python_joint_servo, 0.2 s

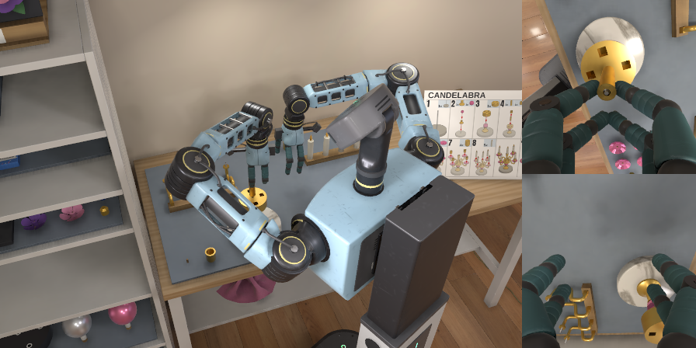R joints 106 45 -104 108 100 -79 -94, 462 -140 178, 4 9 -100, -91 42 0, 88, tips 19 -52 131, 19 52 132, -19 51 131, -19 -52 132. L joints 118 19 -107 100 -64 81 36, 416 22 226, -1 2 -100, 79 -62 -2, 11, tips 18 11 131, 19 -16 131, -19 -6 128, -19 5 128. Torso joints 644. Base. Camera -455 731 1285, 57 -47 -68, -65 -76 -3
right.servo_j([1.844, 0.784, -1.808, 1.879, 1.747, -1.374, -1.648])
right.gripper.move(0.088)
right.move_thumb(0.019, -0.052, 0.131)
right.move_index(0.019, 0.052, 0.132)
right.move_middle(-0.019, 0.051, 0.131)
right.move_ring(-0.019, -0.052, 0.132)
left.servo_j([2.067, 0.333, -1.871, 1.745, -1.121, 1.406, 0.631])
left.gripper.move(0.011)
left.move_thumb(0.018, 0.011, 0.131)
left.move_index(0.019, -0.016, 0.131)
left.move_middle(-0.019, -0.006, 0.128)
left.move_ring(-0.019, 0.005, 0.128)
torso.move(0.644)
base.move(0.000, 0.000, 0.000)

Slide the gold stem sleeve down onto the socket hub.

right.servo_j([1.844, 0.784, -1.808, 1.880, 1.746, -1.374, -1.648])
right.gripper.move(0.089)
right.move_index(0.019, 0.053, 0.131)
right.move_middle(-0.019, 0.052, 0.131)
left.servo_j([2.052, 0.333, -1.884, 1.756, -1.141, 1.384, 0.639])
left.gripper.move(0.000)
left.move_thumb(0.018, -0.001, 0.126)
left.move_index(0.019, 0.006, 0.121)
left.move_middle(-0.019, 0.005, 0.123)
left.move_ring(-0.019, -0.005, 0.123)
